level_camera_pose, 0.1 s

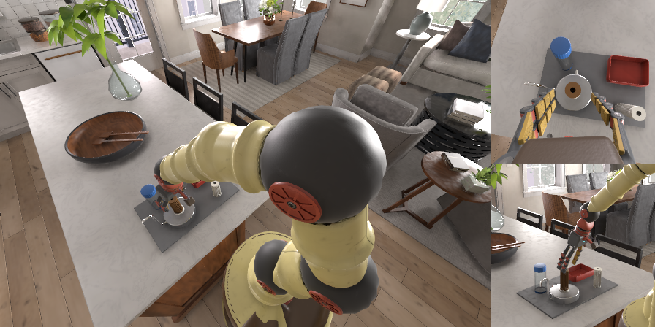R -285 653 360, -31 93 21, 58 1 82, 80. Camera 837, 0 77 63, 100 0 0
R429663340469593521558501582080

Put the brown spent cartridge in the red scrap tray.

R427670342469593521557501582065
